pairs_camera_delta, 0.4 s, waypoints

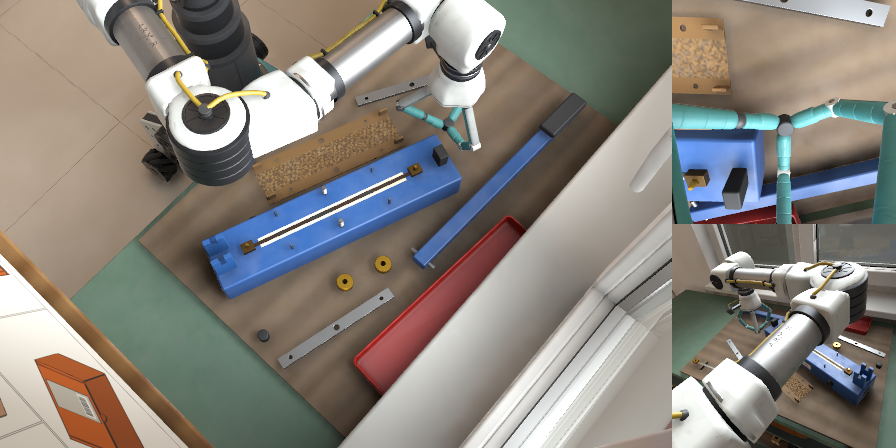R 187 -155 1237, 4 36 93, 100 4 -6, 12, tips 0 -12 166, 12 7 167, -10 6 166. Base. Camera 1136, -5 -36 -93

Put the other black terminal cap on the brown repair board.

position x=+4 y=+11 z=+37 rotation rx=+0.2 ry=+0.9 rz=+0.6 grip=-12 thumb thumb_x=+0 thumb_y=+10 thumb_z=-5 index index_x=-14 index_y=-8 index_z=-8 middle middle_x=+14 middle_y=-8 middle_z=-9 | base forward=+0 left=+0 turn_left=+0.0
